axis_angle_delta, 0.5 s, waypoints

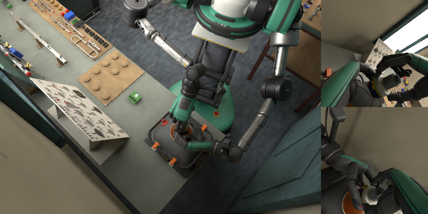R 557 14 265, 1 -1 -100, 100 2 1, 45, tips 20 16 124, 24 75 125, 6 76 125, -10 39 65, -22 39 59. L 560 18 235, -61 -79 -9, -79 59 19, 44, tips 15 -18 124, 23 -76 125, 7 -77 125, -10 -43 56, -23 -42 50. Base. Camera 932 95 1152, -40 -19 -90, -42 91 0

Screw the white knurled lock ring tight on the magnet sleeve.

right position: 0.0 -0.1 -0.1; rotation: 0.00 0.00 1.00 22.5; gripper: 1.3; thumb: -0.3 2.2 -0.4; index: -0.1 -1.0 -0.2; middle: 0.0 -0.9 -0.1; ring: 0.0 0.1 -0.4; little: 0.1 0.2 -0.4
left position: 0.0 0.0 0.1; rotation: 0.16 0.60 -0.78 0.3; gripper: 2.8; thumb: 0.5 -1.8 -0.3; index: 0.0 0.8 -0.1; middle: -0.1 1.2 -0.3; ring: -0.1 0.1 0.0; little: 0.2 0.1 0.0
base: 0.0 0.0 0.0
